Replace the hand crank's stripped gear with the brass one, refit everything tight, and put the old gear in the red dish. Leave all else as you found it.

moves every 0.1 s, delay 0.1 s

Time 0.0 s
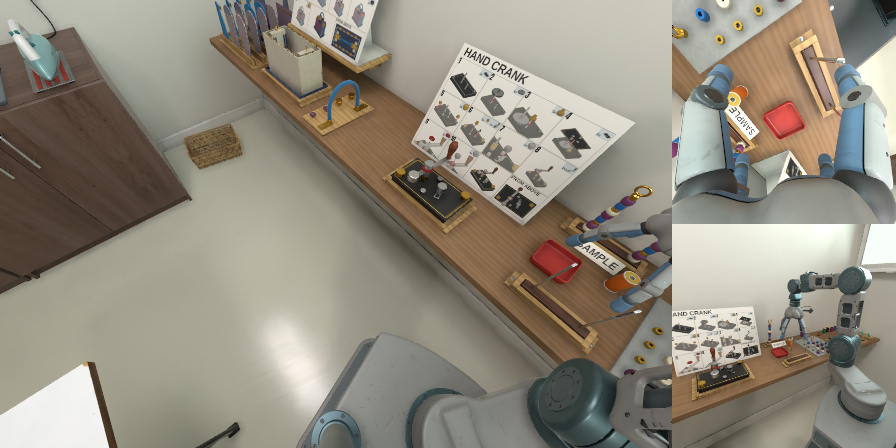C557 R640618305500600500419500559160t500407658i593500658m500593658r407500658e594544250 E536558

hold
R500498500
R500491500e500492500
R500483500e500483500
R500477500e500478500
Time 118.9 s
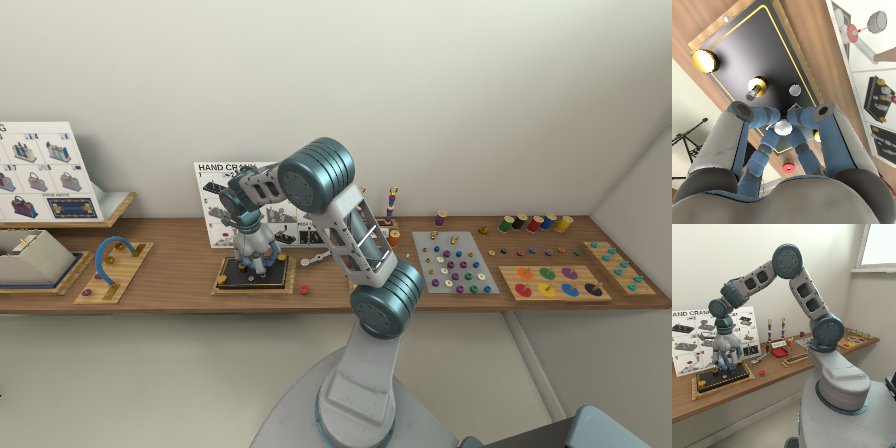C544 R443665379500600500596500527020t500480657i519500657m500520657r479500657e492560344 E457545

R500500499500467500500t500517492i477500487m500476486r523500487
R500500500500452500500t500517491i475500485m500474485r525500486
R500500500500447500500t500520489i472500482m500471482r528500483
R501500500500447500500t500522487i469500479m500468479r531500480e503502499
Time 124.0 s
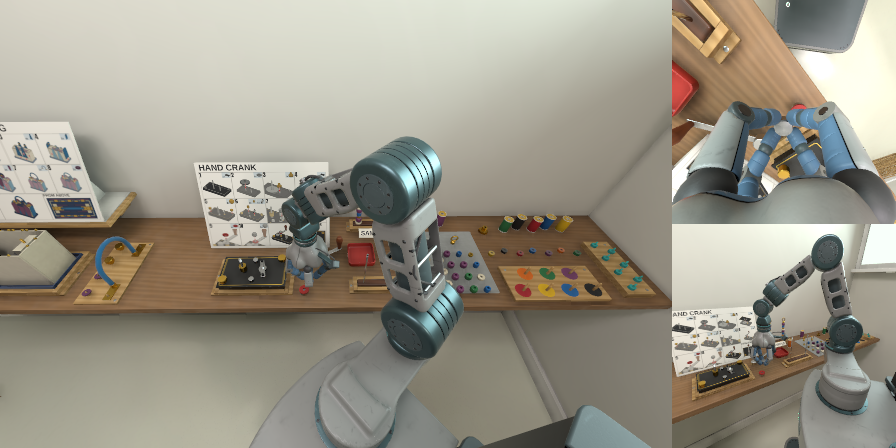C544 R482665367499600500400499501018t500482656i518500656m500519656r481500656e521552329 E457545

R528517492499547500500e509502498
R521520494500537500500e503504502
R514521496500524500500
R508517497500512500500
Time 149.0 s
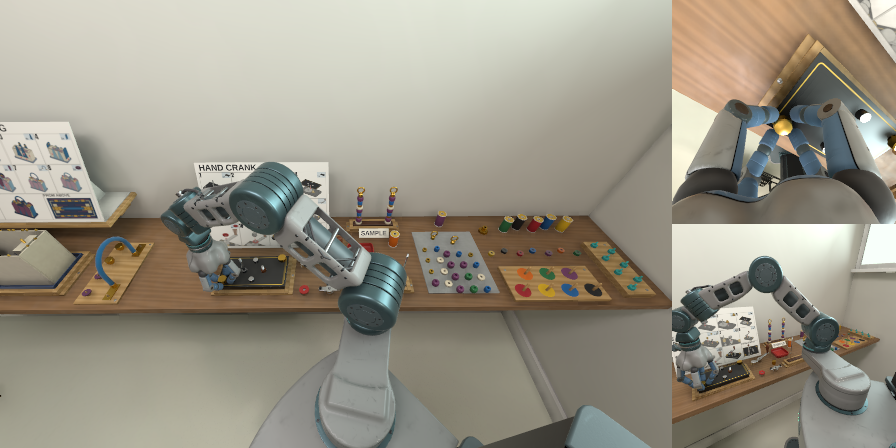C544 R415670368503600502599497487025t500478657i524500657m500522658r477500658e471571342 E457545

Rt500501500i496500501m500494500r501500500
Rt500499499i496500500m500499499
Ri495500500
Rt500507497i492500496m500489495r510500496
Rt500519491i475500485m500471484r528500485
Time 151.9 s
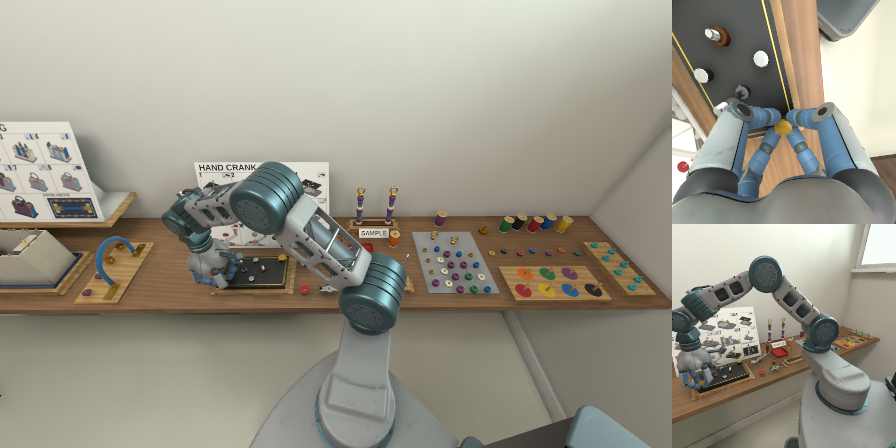C544 R414670368503600502421503439017t500481657i517500656m500517657r481500657e471570342 E457545

R501498501499444498500
R500498501499444497500
R500498501499457498500
R500498501500479499500
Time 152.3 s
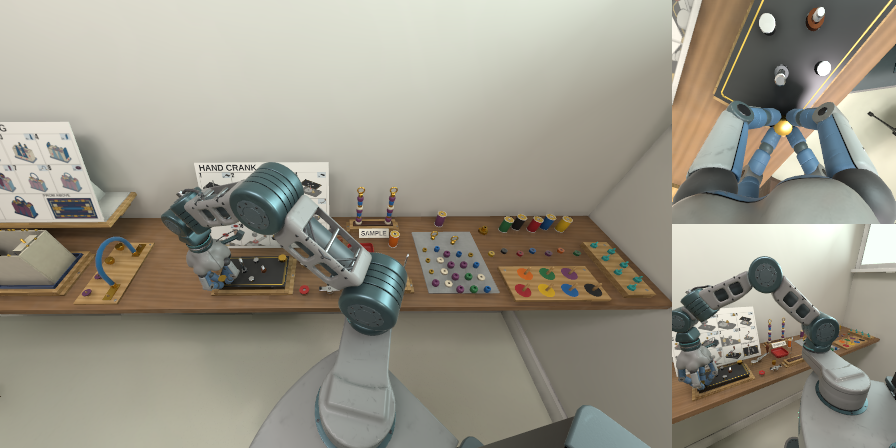C544 R415670368503600502492502400017t500481656i518500657m500517657r481500657e471571342 E457545

hold
hold
Rt500523487i467500478m501464475r534500477
Rt500508496i488500494m500487493r513500494
Rt500499500i501500500m500501500r499500500
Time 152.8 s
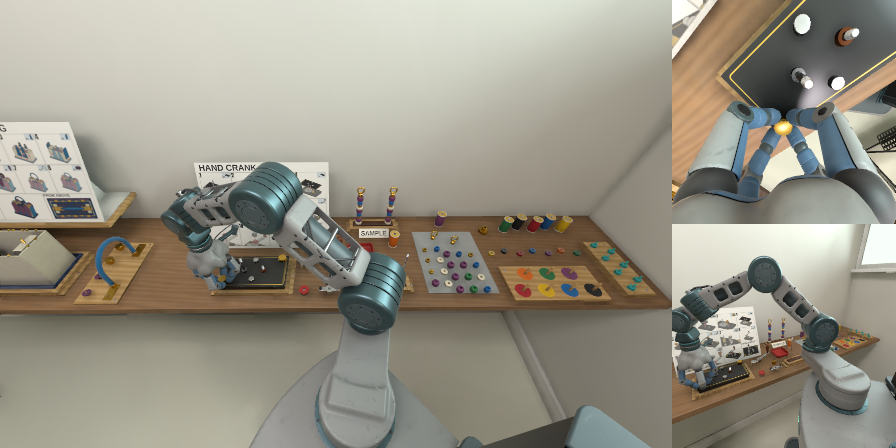C544 R415670368504600502511501401017t500481656i518500657m500517657r481500657e471571342 E457545

R500499500501500500500t500497500i503500500m500503500r497500500
Rt500495500i504500500m500504500r495500500
Rt500492500i508500499m500509499r493500499
Rt500494501r494500500
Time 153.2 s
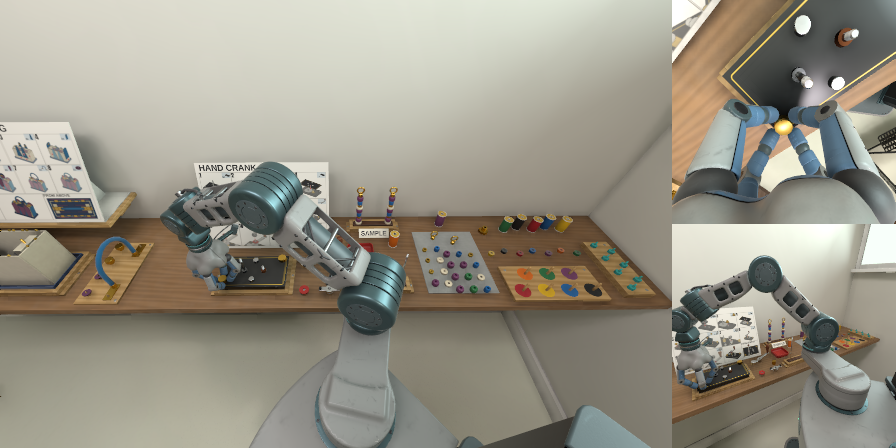C544 R414670368503600502511502401025t500477657i522500658m500521658r478500657e471570342 E457545

Rt500498501i504500500m500505500
R500499500
R500492500
R500486500500504500500
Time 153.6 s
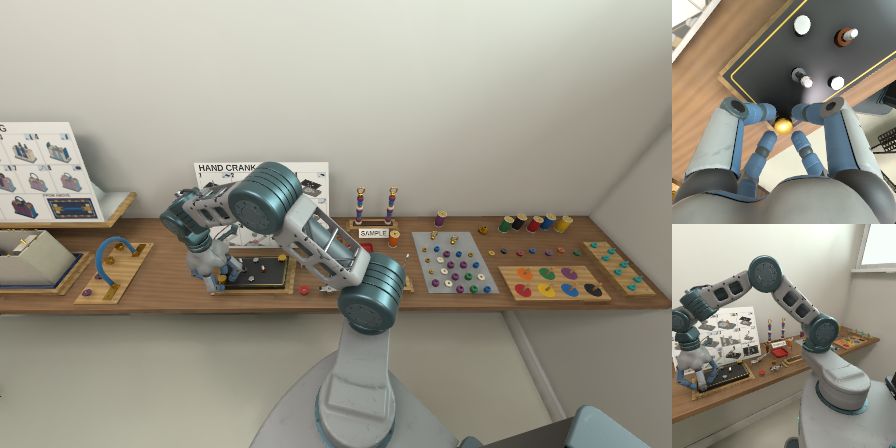C544 R415669368504600503511502401037t500472658i528500657m500528657r472500657e471570342 E457545

R500489500501522501500e506500498
R500496500501541501500
R501500500501550501500
R500500500502552501500
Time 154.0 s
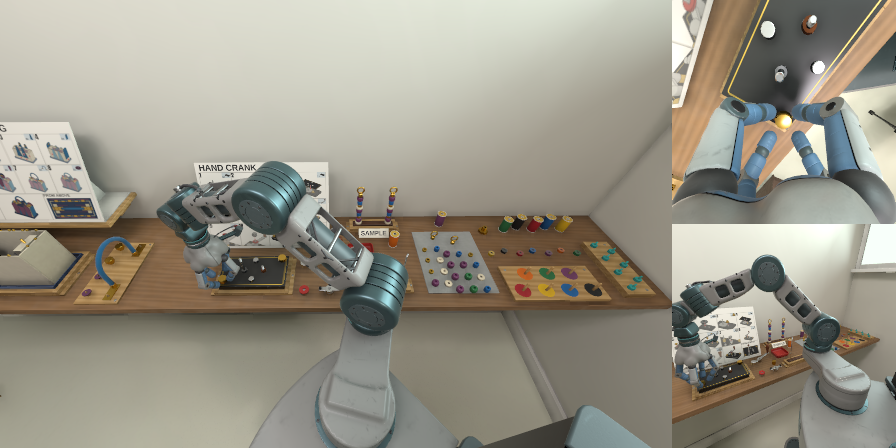C544 R414665368503600502471503404037t500472658i528500657m500528658r472500657e472570341 E457545

R500500500502552501500
R500500500502552501500
R500500500502552502500
R500500500502553502500e501502500
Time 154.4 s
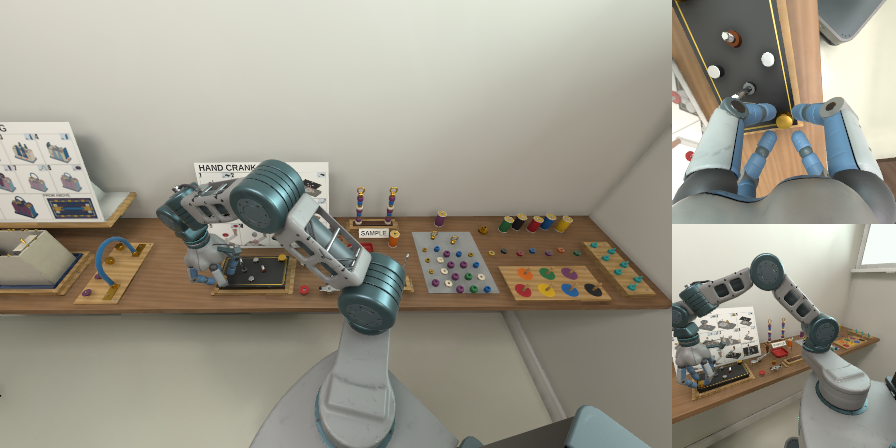C544 R415666368504600503412505453037t500472658i528500657m500528658r472500657e472569341 E457545

R500500500501553501500
R500500500501552501500
R499500500502552502500
R500500500502552502500e501500500
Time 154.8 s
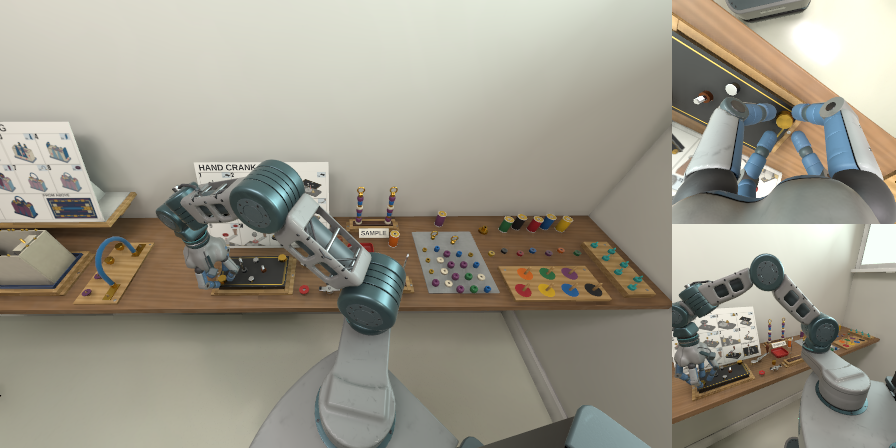C544 R415665368504600503404503528037t500472658i528500657m500528658r472500657e472569341 E457545

R501500500501552502500
R500500500501552501500
R500499500502552501500e502502499
R500500500502552501500
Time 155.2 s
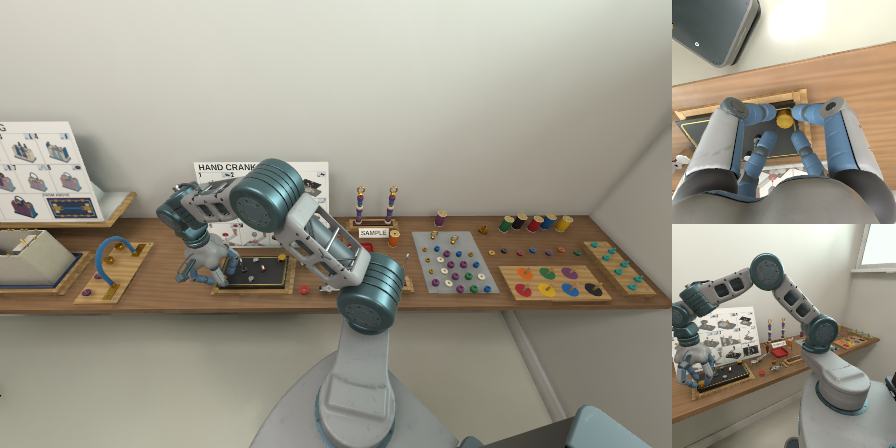C544 R415665368504600502443500582037t500472658i528500657m500528658r472500657e472569341 E457545

R501500500502552502500
R499500500502552502500
R499500500502552502500
R500500500502553501500
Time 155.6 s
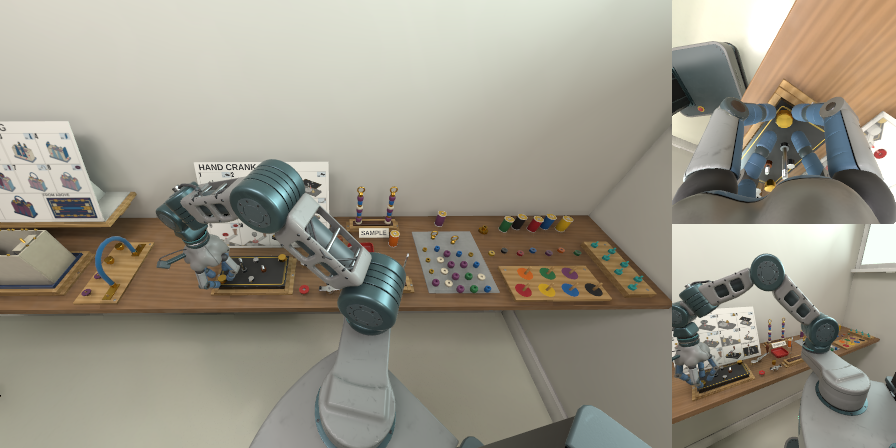C544 R415665368504600503517497598037t500472658i528500657m500528658r472500657e472569341 E457545

R501500500501553501500e501501501
R500500500502552502500
R501500500502552502500
R500499500502552502500
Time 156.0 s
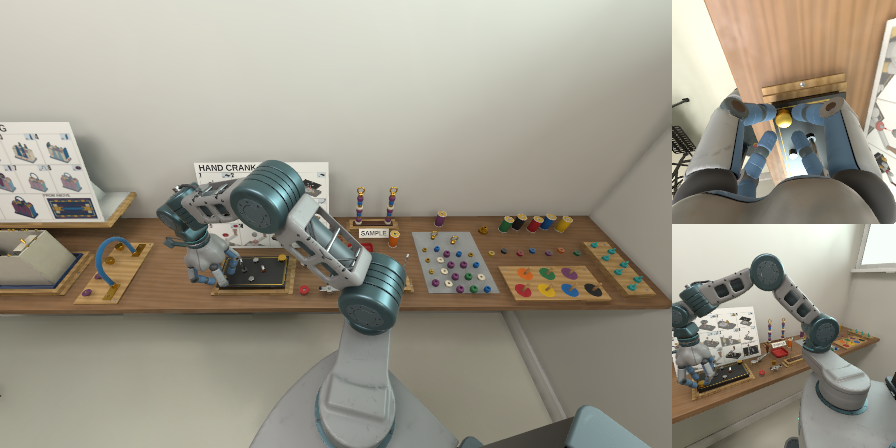C544 R415666368504600503582495558037t500472658i528500657m500528658r472500657e472569341 E457545

R500500500502552501500e502502499
R500501500501549501500
R500508500501531501500
R499514500
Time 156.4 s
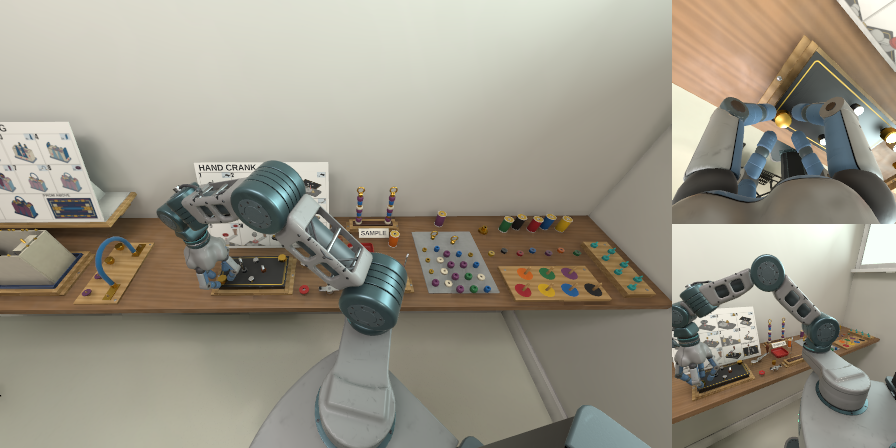C544 R414666368503600502598497480037t500472658i528500657m500528658r472500657e472570341 E457545

R500511500500501500500
R500504500
hold
hold
